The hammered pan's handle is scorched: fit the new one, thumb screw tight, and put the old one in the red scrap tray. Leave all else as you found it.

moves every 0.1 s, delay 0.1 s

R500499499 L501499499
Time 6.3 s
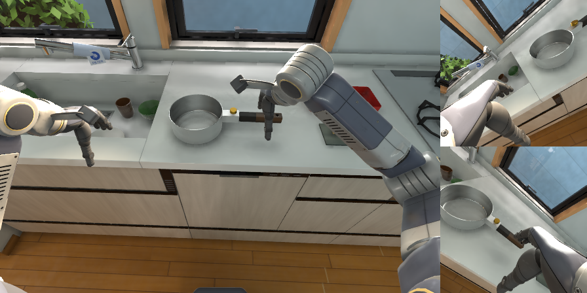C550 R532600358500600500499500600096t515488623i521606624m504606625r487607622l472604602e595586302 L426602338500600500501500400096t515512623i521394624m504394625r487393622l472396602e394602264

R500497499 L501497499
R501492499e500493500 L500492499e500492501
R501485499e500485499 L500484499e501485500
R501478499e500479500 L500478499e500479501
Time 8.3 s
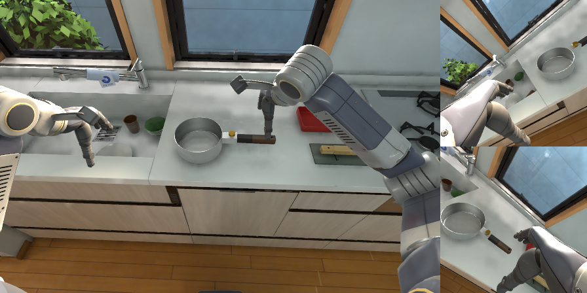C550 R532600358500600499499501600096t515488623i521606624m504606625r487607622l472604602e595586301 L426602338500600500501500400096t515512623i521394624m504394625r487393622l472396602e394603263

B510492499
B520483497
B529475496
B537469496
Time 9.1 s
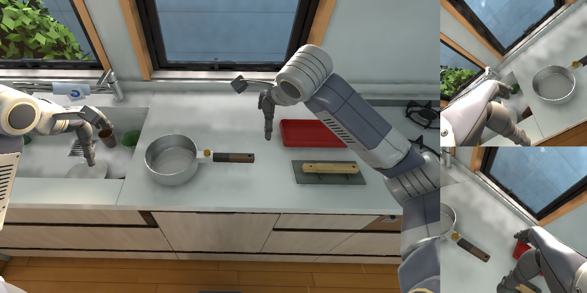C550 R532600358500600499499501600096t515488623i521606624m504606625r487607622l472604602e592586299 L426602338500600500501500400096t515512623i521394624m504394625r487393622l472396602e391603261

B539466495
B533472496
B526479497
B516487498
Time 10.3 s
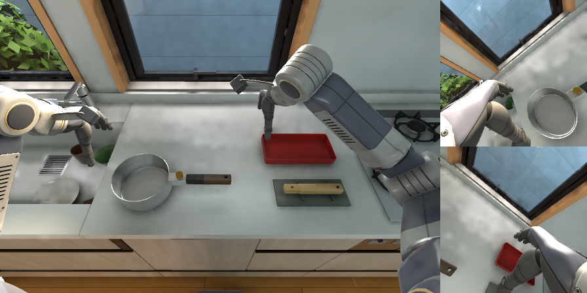C550 R532600358500600499499501600096t515488623i521606624m504606625r487607622l472604602e594586301 L426602338500600500501500400096t515512623i521394624m504394625r487393622l472396602e394603263

hold
hold
hold
Lr500502500
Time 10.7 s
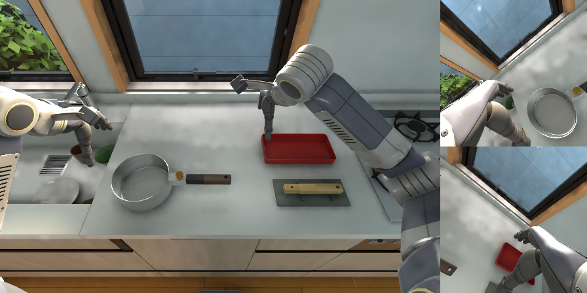C550 R532600358500600500499500600096t515488623i521606624m504606625r487607622l472604602e595586302 L426602338500600500501500400096t515512623i521394624m504394625r487393622l472396602e394603264

Li501500500m501500500r500520501l501508504
Li502500500r501552487l503537506
Lm502500500r502563458l507561486
Li502500500r502544447l507556458
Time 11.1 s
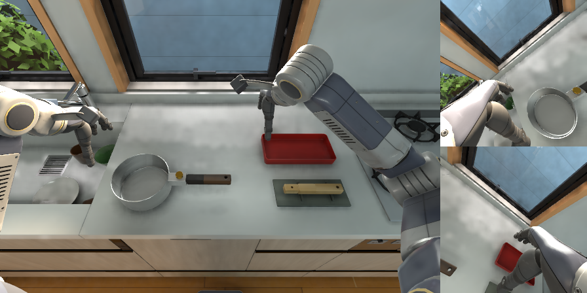C550 R532600358500600500499500600096t515488623i521606624m504606625r487607622l472604602e595586301 L426602338500600500501500400096t515512623i522395624m505394625r488430618l473418609e394603263

Lr502517459l505529452
Lr501502485l501505470
Lr500500498l500499492
Lr500500498l501500498
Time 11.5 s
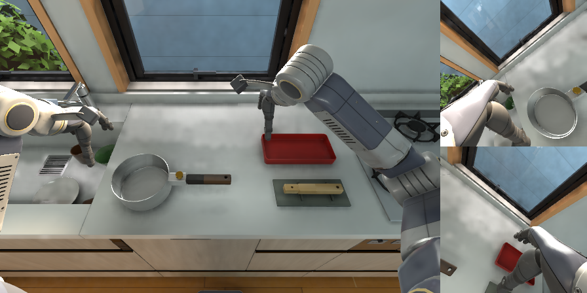C550 R532600358500600500499500600096t515488623i521606624m504606625r487607622l472604602e595586301 L426602338500600500501500400096t515512623i524395624m506394625r490460570l479461562e394603263

Rr500499500 Ll500500498
Ri501500500m501500500r500480501l501492504 Ll500500498
Ri502500500m502500500r501448487l503463506 Lr500500498
Rr502436457l507439486
Ri502500500r502456447l507444457
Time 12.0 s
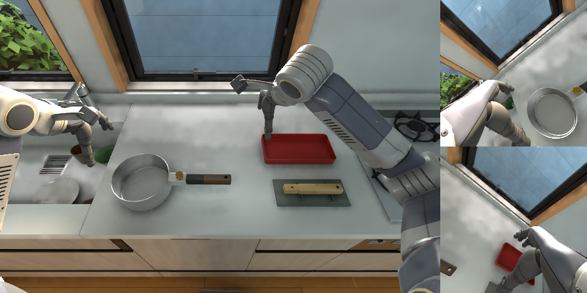C550 R532600358500600500499500600096t515488623i522605624m505606625r488584622l473593607e595586301 L426602338500600500501500400096t515512623i524395624m506394625r490460567l479461560e394603263

Rr502484459l505471452
Rr501498485l501495470
Rr500500498l500501492
R499501498t500504501i500493501m500496500r500500497l500501497 L503500499500503500500t500496501i500507501m500504500
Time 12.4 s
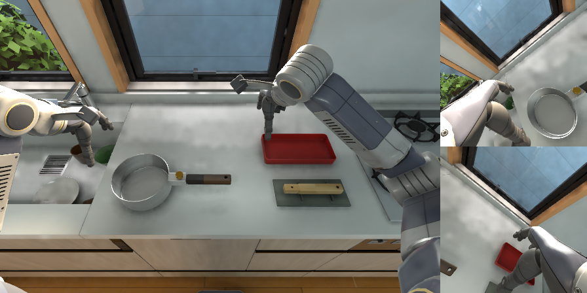C550 R532600358500600500499500600096t515488623i524605624m506606625r490540569l479538562e595586301 L426602338500600500501500400096t515512623i524395624m506394625r490460567l479461560e394603263

R493509495500500503500t500512501i500485501m500488500 L514506501500520500500t500488501i500515501m500512500
R487519492500500506500t500511501i500486501 L526513503500539500500t500489501i500514501m500512500
R485523491500500508500t500513500i500489500m500488500 L530516503500546500500t500487500i500511500m500512500
R484524491500500508500t500512500i500489500m500488500 L530517503500547500500t500488500i500511500m500512500
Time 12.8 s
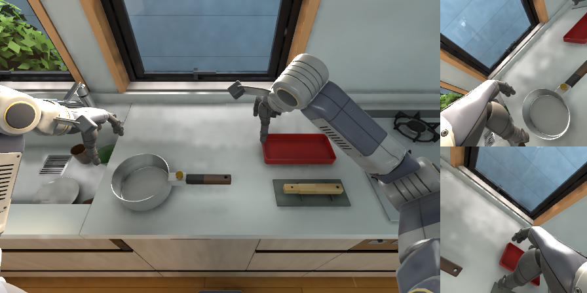C550 R528604356496600499499501600082t515497624i524592626m506597625r490540567l479539559e594590300 L432605339500600499471499404082t515503624i524408626m506404625r490460567l479461560e395604264

R485525491501500507500t500513500m500488500 L529518503500547500500t500487500m500512500e503496516
R486525491501500507500t500507500i500496500m501495500 L527519503501547499500t500493500i500504500m500505500e504492521
R487525491500500508500t500505500i500498500m501495500 L526519503501547499500t500495500i500502500m500505500
R487525491500500508500t500509499i500495499m500495499r500500499e498520483 L525519503501547500500t500491499i500506499m500505499r500499498l500499499
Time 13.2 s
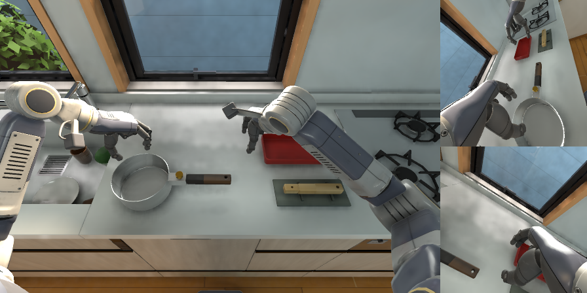C550 R521615353484599500499500600057t515511624i524582626m506584625r490540567l479539559e592600294 L445614341500600499414499448057t515489624i524418626m506416625r490460567l479461560e397603270

R488525492500500508500t500501500i500499500m500497500e498519482 L524520502500547500500t500499500i500501500m500503500r500499499
R489525493500500508500t500511499i499494499m500494499l500500499e496519480 L523520502500547500500t500489499i500505499m500506499r500500499
R489525493500500507500t500496500i500502500m500501500l501500500e495519479 L522519502501547500500t500504500i500497500m500499500r500500501l500500501
R490524493500501507500m500501500e495518479 L521519502501547500500i500498500e525477539
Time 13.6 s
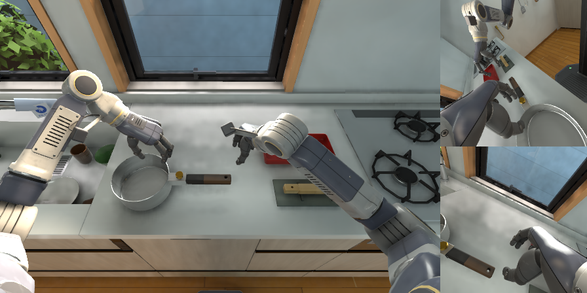C550 R514627349472596499499500600049t515516624i524579625m506580625r490540566l478539559e591610285 L455623343500600499402500518049t515484624i524421625m506420625r490460565l479460559e403597286

R491523493500501507500l500500501e495517478 L519518502501547500500e524469540
R492521494501500508500e495516478 L517516501501547500500e528464538
R492519495501500508500 L515515501500547499500e534467534
R493517495500500507500 L513514501500547499500e539472529
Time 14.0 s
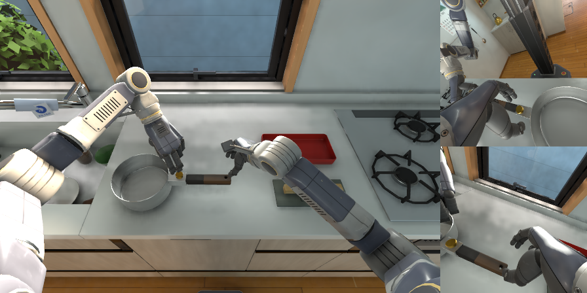C550 R510637347462592500499500600053t515513624i524581625m506581625r490540566l479539560e589618275 L464631344499600500439500579053t515487624i524419625m506419625r490460566l479461560e414584302

R495515495500500507500 L511511501501547500500e540479522
R497511496500500507500 L508508500501544500500e534481516
R499506497500500505500 L505504499500529500500e522487509
L501501499500512500500
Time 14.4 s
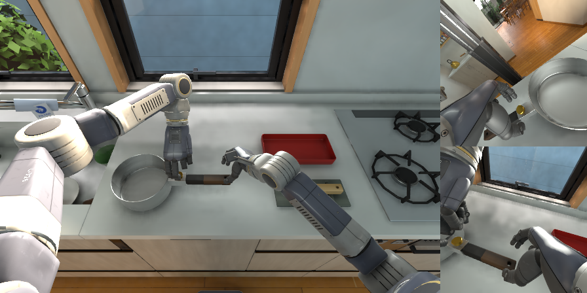C550 R506644345451587499499500600053t515512624i524581625m506581625r490540566l478539560e587622266 L468637345500600500506500600053t515488624i524419625m506419625r490460566l479461560e429574313

R499500499
L499500499
L500499499500500500500
R500499499
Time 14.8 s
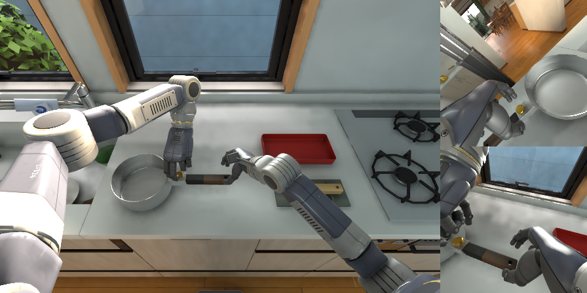C550 R506645345450587499499500600053t515512624i524581625m506581625r490540566l478539560e587623265 L469637345500600500516500599053t515488624i524419625m506419625r490460566l479461560e432573314

Rt500505500i500496500m500496500 L500500498t500495500i500504500m500503500
R497503496t500506500i500495500m500495500 L500504495t500494500i500505500m500504500
R494507493501500500500i500495500 L500507493i500505500m500504500
R493510494t500504500i500495500m500495500 L500510494500500499500t500496500i500505500m500504500
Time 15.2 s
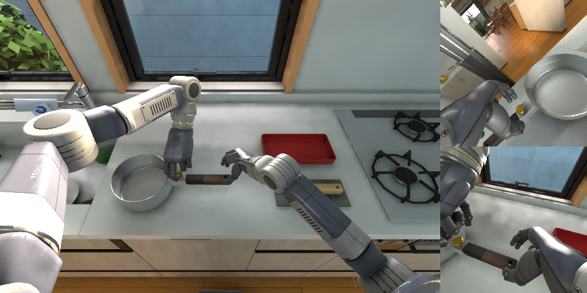C550 R505646344450587499499500600045t515517624i524577625m506577625r490540566l478539560e585624264 L469639344499600500517500599046t515483624i524423625m506422625r490460566l479461560e431574313

R493511496t500503500 L500512496t500497500i500505500m500504500
R493511498t500510499i500495500m500495499l501500499 L500511498t500497500m500504500
R494509499t500501500i500499500m500499500l501500500 L500508499t500497500m500501500r500500499
R497506499t501510498i499494499m500495499l500500499 L500505498t501482496i499508498m500508498r500500498l500500498
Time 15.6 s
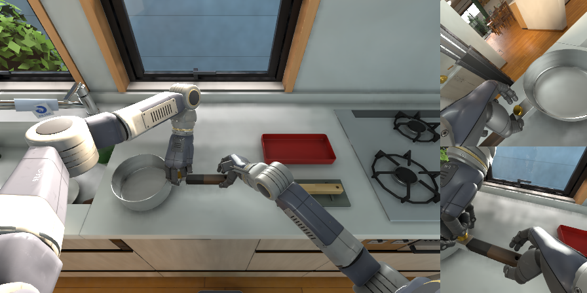C550 R503650343450587500499500600037t515521624i524573625m506573625r490540566l478539560e584625262 L469643343500600500516500599038t515480624i524428625m506426625r490460566l479461560e431576313

R499502499t500497501i500501500m500501501l500500501 L500502498t500497500i500502500m500501500r500500499l500500499
Lt501485497i499508499m500508499r500500498l500500498
Rm500503501 Lt499509502i500495501m500497501r500500501l501500501
L500500499
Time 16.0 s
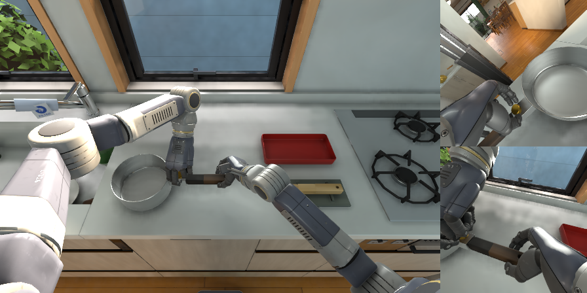C550 R502652343450587500499500600033t515523624i523571625m506572625r490540566l479539560e583626262 L469645343500600500517500599025t516471623i523432625m506430624r490460565l478461559e431577312

Lt499511502i501494501
Lt500504501m500498501
hold
R500500498 L499499498
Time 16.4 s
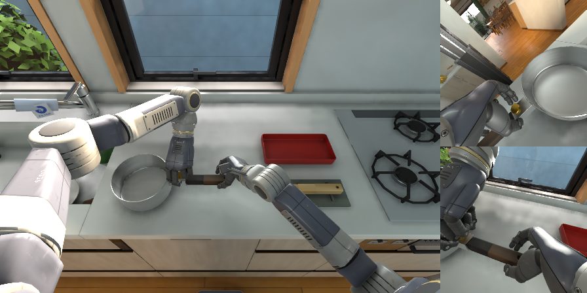C550 R502652343450587500499500600036t515521625i524572625m506573625r490540566l479539560e583626262 L469645343500600500517500599036t515479625i524428626m506428625r490460566l479461560e431577312

R500499498 L499498498
R500499498
hold
hold
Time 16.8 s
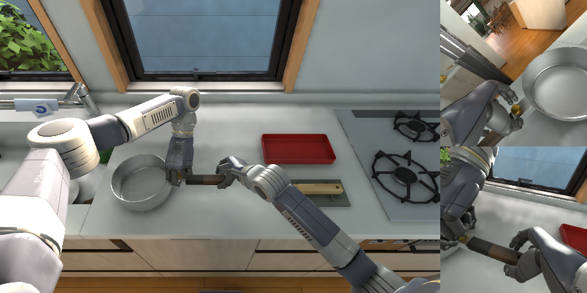C550 R502652343450587500499500600036t515521625i524572625m506573625r490540566l479539560e583626262 L469644343500600500516500599036t515479625i524428626m506428625r490460566l479461560e431577312

hold
R500499498t500510500i500493500m500491500 L500500498t500489500i500509500m500509500
R500499497t500513500i500489500m500488500 L500500497t500486500i500513500m500512500
Ri500489500m500488500 Lt500486500i500513500m500512500
Rt500502499i500501500m500499499l500500499 L500499498501499500500t500496499i499503499m500502499
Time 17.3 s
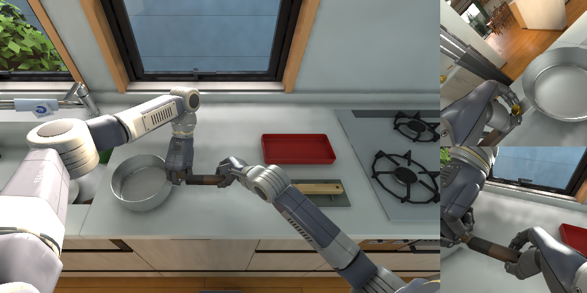C550 R502652342450587500499500600024t515527625i524566626m507566626r490540566l479539560e582626261 L469645342500600500517500599019t515470625i524437626m506436626r490460566l479461560e431577312

R500500498t501514496i499498499m499496497r500500499l500500498 Lt502486495i498505498m500504497r500500498l500500498
Rt502525491i498493497m499491495r500500497l500500497 L500500499500498500500t503475489i498509495m500509494r500500497
R500499499t503531488i498487496m499486494l501500497 L500499499500493500500t504471487i498513495m500512494l500500497
R500498499t503529489i498486496r500500497 L499499498500486500500r500500497
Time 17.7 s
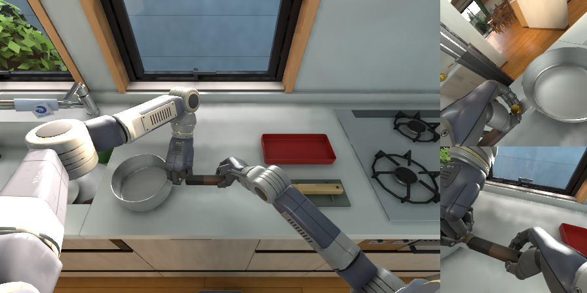C550 R502652342450587500499500600023t515529624i523567625m506567625r490540564l478539558e582626261 L469645342500600500513500599016t515468624i524437625m506437625r490460564l479461558e430577312

Rt503529489i499485496m500484494r500500497l501501498 L498499498500483500500t504472488i497515495m499514494r500500497l501500498e491501497
R500498499l501501498 L498498498500482500500t505472489l501499498
Rm499484493r500500497l500500498 L499498499500478500500i497514495m499515494r500500497l501499498
Ri498486495r500500497l500500498 L500499499500474500500
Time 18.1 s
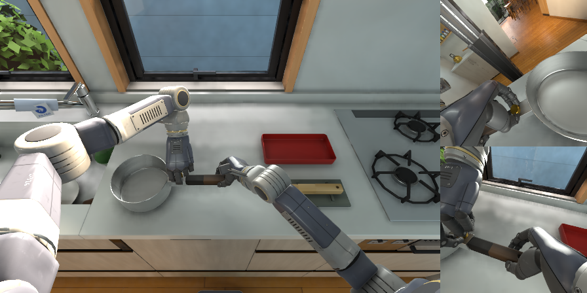C550 R502651342450587500499500600022t515529624i524566625m507566625r490540561l479540555e582626261 L469645342500600500487500599015t510467624i524439625m506436625r490460561l479460555e426578310

L500499498500470499500t511471489i498512496r500500497l500500498
R500499498r500501498l500501498 L500498499501465499500e473508485
L500499499501459500500t515471489i498510497m498517493r500499498l500500498
L500499499500454500500e465513472
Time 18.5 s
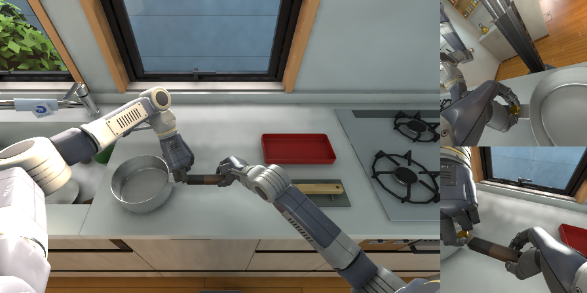C550 R502651342450587500499500600022t515529624i524566625m506566625r490540558l479541553e583626261 L469645342500600500434500575014t509467624i524440625m507435625r491460558l479460553e413584302

Rr499501499l500501498 L500499499500452500500t515472488i497511495r499499499l500499498
L499500499500451500500t509472488i497515494m500514494r499499499e467514464
L500500498501451500500t504472488m501512495
Rm500485494r500501499 L500500498501452500500
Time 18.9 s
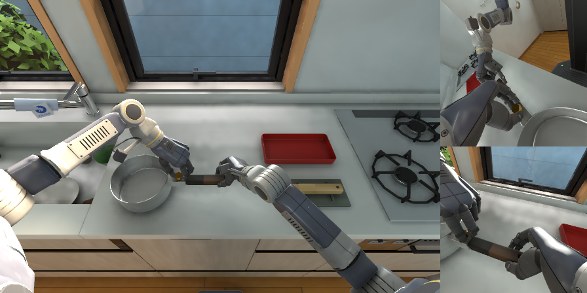C550 R502651342450587500499500600022t515529624i524566625m506566625r490541557l478542551e583626261 L469645342500600500402500520014t521467624i523436626m504440624r490459557l478459551e402588291

L501500498500453500500t498473489i498518494m501510495r500499499l500499500e480506468
L501500498500454500500e487508473
L502500498500456500500e496518475
L502500498500458500500t498473488i497516494
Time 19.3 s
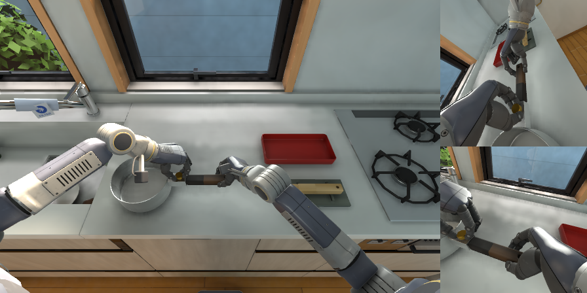C550 R502651342450587500499500600022t515529624i524566625m506566625r490542556l478542551e583626261 L469645342500600500413500451014t519467624i525437626m506439625r490458556l478458551e393592276

L501500498500457500500
L501500499500455500500
L501500500500453500500
L501500500500452500500
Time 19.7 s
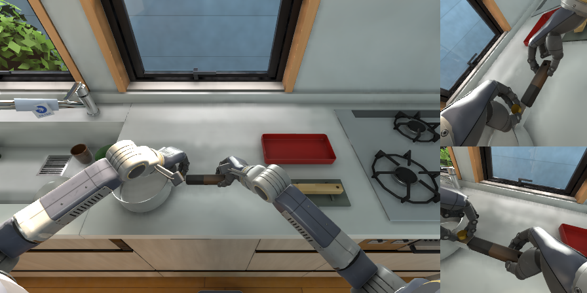C550 R502651343450587500499500600022t515529624i524566625m506566625r490542556l478542551e583626262 L469645342500600500462500407015t515468624i524438625m506438625r490458556l478458551e397603269

L500500499500462501500
L500499499500479501500
hold
L499500499499498501500
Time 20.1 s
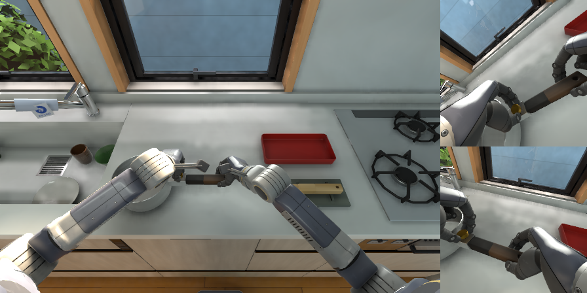C550 R502651342450587500499500600022t515529624i524566625m506566625r490542556l478542551e582626261 L469644342501600501508501400015t514468624i524438625m506437625r490458556l478458551e408614270

Lt505472489i497514495m499513494r500499500
hold
hold
L500499498500501500500t502485496i499507498m501507498
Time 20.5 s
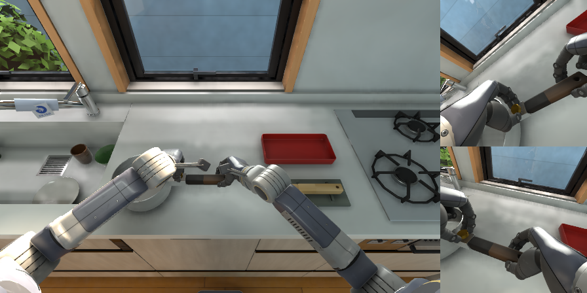C550 R502651342450587500499500600022t515529624i524566625m506566625r490542556l478542551e583626261 L469645342500600500508500400015t515468624i524438625m505438625r490457556l478458551e409614271

Lt499500500i501500500m501500500r500501500
L500500498500502500500t500501500i500499500m501498500
L500500498500506500500t499502500i500497500m500497500
L500500498500524500500t500503500i499497500m500496500e480487494
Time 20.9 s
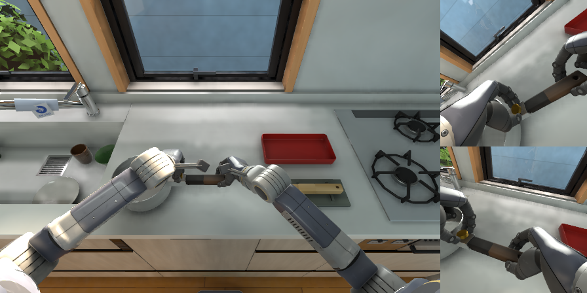C550 R502651342450587500499500600022t515529624i524566625m506566625r490542556l478542551e583626261 L469645342500600500505500400019t515470625i525436626m506436625r490458556l478458551e408614271

L500500499500543500500t500506500i500495500m500495500r500501502l500501501
L499500499500549500500i499497500m500496500r500501504l501502505
L498499499500547500500t500503500m500499500l500501503
L499499500500545500500r500501506l501502505
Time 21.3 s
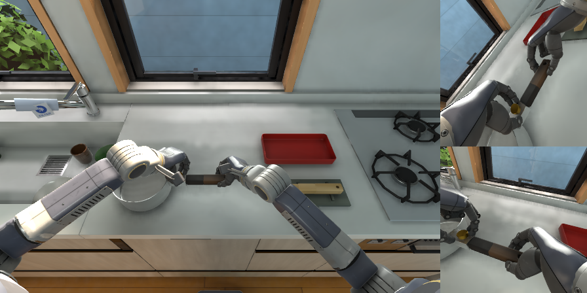C550 R502651343450587500499500600022t515529624i524566625m506566625r490542556l478542551e583626262 L469645342499600500447499415029t515475625i524432625m506431625r490459559l478459554e397604269

L500499501500543499500l500501504
L500498500500542499500r500501505
L500498500500545499500r500500502
L501499500500548499500r500500502l501500501
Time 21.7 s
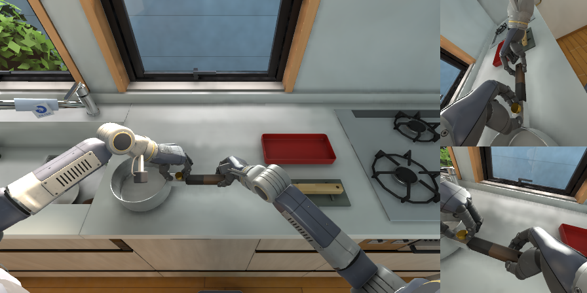C550 R502651342450587500499500600022t515529624i524566625m506566625r490542556l478542551e583626261 L468645342499600500406499466029t514475625i524432625m506432625r490460565l478461558e393592276

L502499500500551500500l501500501e524489539
L502499500501553500500
L502499500500554500500e536483542
L502499499500554500500
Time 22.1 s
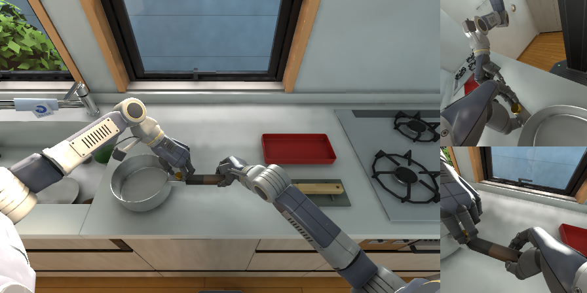C550 R502651342450587500499500600022t515529624i524566625m506566625r490542556l478542551e583626261 L469645342500600500410500543029t514475625i524432625m506432625r490460566l479461559e403588292

L501499499500554500500
L501499499500554500500e545482531
L501499499501554501500
L501499499501553501500
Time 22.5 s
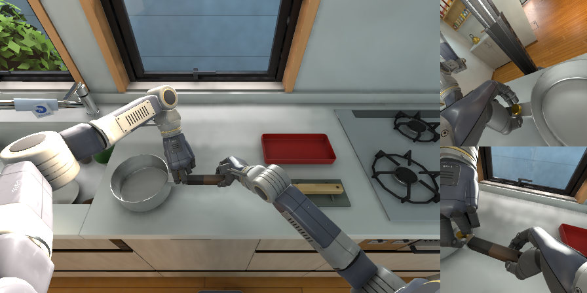C550 R502651342450587500499500600022t515529624i524566625m506566625r490542556l478542551e583626261 L469644342501600500471500596029t514475625i524432625m506432625r490460566l479461559e420581307

L500500498500537501500e525490511
L499500498500516500500
L499500498500504500500
hold
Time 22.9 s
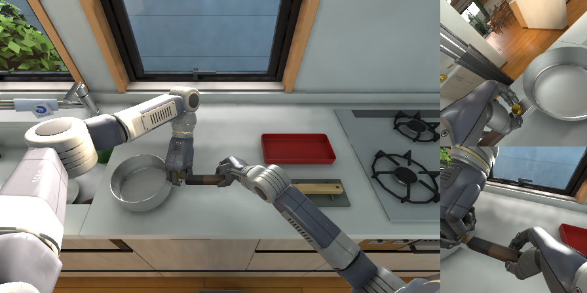C550 R502651342450587500499500600022t515529624i524566625m506566625r490542556l478542551e582626261 L469644342500600500516500599029t514475625i524432625m506432625r490460566l479461559e430576312

L500500499
hold
Lt501496500i500503500m500502500
Lt501494500i500505500m500505500
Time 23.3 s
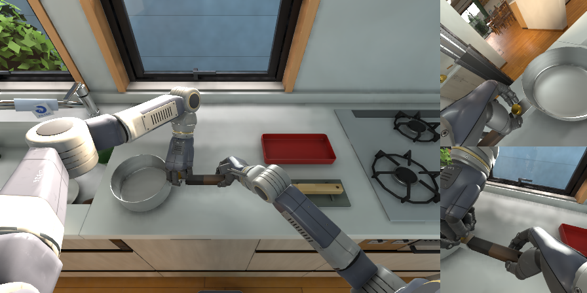C550 R502651342450587500499500600022t515529624i524566625m506566625r490542556l478542551e582626261 L469645342500600500516500599028t514475625i524432625m506432625r490460566l479461559e431576312

Li500505500
L499499499t500495500i500505500m500505500
L499499499500499500500t500497499i500502499m500500499
L500499499500497500500t501491497i499504498m500503498r500500497l500500498
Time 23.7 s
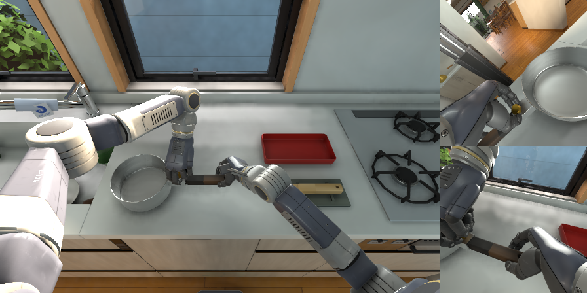C550 R502651342450587500499500600022t515529624i524566625m506566625r490542556l478542551e582626261 L469644342500600500516500599019t515470625i524436626m506436626r490460566l479461559e430576312

L500500499500496500500t502485495i499506497m500505497
L500499499500490500500i499507498r500500497l501500497
L500499498501481500500t502486496i499508498m500506498r500500497
L499499498501466500500m500507498r500500497l501500498e479508491
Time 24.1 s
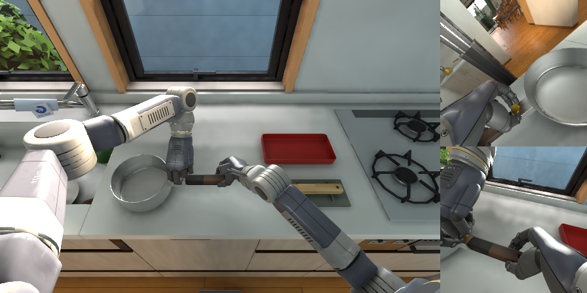C550 R502651342450587500499500600022t515529624i524566625m506566625r490542556l478542551e582626261 L469645342500600500503500600017t515468624i524436625m506436624r490460563l479461557e429577312

L499499498500451499500t502485496r500500497l500500498
L499499498500444499500t502484495i498509498m500507498r500500497l500500498e458516475
Rt504530488r500501500 L499499498500442500500t503482494m500508497l500500498
L499500498500441500500t503480493i498510497r500499497l500499498e456518461
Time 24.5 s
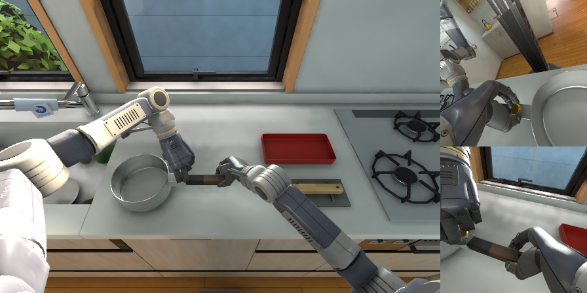C550 R502651342450587500499500600022t515529624i524566625m506566625r490542556l478542551e583626261 L469644342500600500434500575016t514468624i524437625m506437625r490460560l479461554e415582304

L499500499501442500500m500509496l500499498
L499500499501444500500t503481493e466514457
L500500498500446499500r499499499l500499499
L500500498500449499500
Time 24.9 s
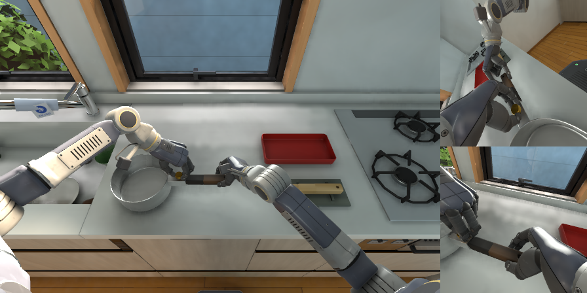C550 R502651342450587500499500600022t516529624i524566625m506566625r490543556l478542551e583626261 L469645342499600500400499497016t515468624i524437625m506437625r491459557l479460552e398590286

L501500498501453500500e492521467
L501500498501455501500r500499499l500499499e506534471
L501500498500455500500
L501500499500455500500
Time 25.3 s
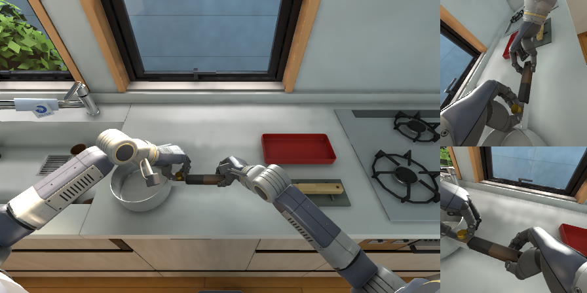C550 R502651342450587500499500600022t516529624i524566625m506566625r490543556l478542551e583626262 L469644342500600500433500426016t515468624i524437625m506437624r490458556l478458551e396602269

L502500499500453501500
L502500499500447501500
L501500499500453500500
L500500499500474501500
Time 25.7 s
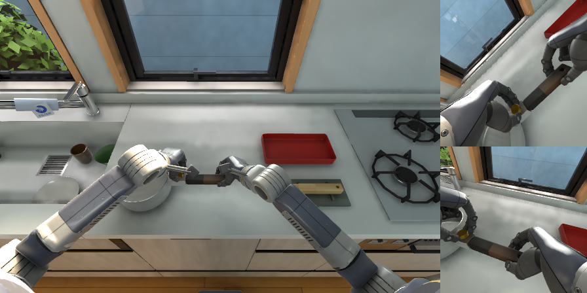C550 R502651343450587500499500600022t516529624i524566625m506566625r490543556l478542551e583626262 L469644342501600500493500400016t515468624i524437625m506437624r490458556l478458551e406613267

L500500499500491502500
hold
Lt504481494r500499500
L500499499500500500500
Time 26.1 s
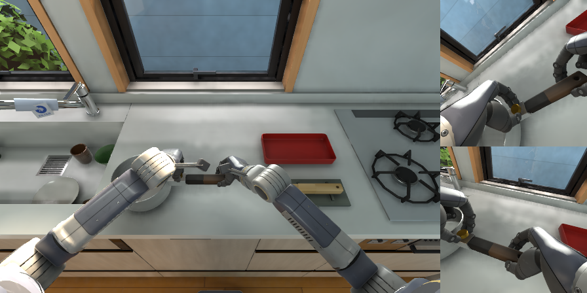C550 R502651343450587500499500600022t516529624i524566625m506566625r490543556l478542551e583626262 L469644342500600500508500400016t515468624i524437625m506437624r490458556l478458551e411616269

hold
L500500498t502489497i499506499m500505499
L500500498500501500500t500499500i500501500m500501500
L500500498500512500500t500501500i500499500m500499500r500501500
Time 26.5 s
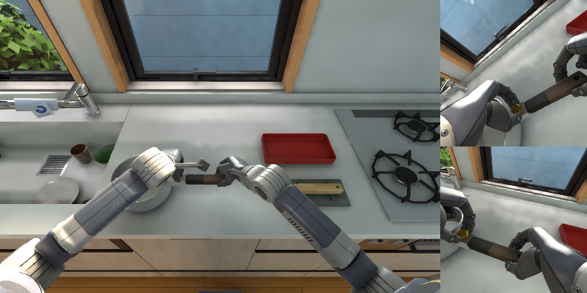C550 R502651342450587500499500600022t516529624i524566625m506566625r490543556l478542551e583626262 L469644342500600501508501400017t516468624i524437626m506437625r490457556l478458551e411616269

L500500498500533501500t500503500i500497500m500497500e474483493
L500500498500548501500t499503500i500496500m500496500
L499500499499550500500m500497500
L499500499499548499500
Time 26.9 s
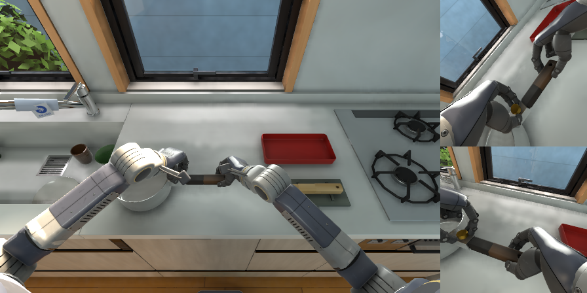C550 R502651343450587500499500600022t516529624i524566625m506566625r490543556l478542551e583626262 L469645342499600500456500410023t515472624i524433626m506434625r490458556l478458551e402610267

L499499500500546499500t500502500
L499499501500545499500r500501502l500501501
L500499501500547500500
L501498500500550499500r500500503l500500502
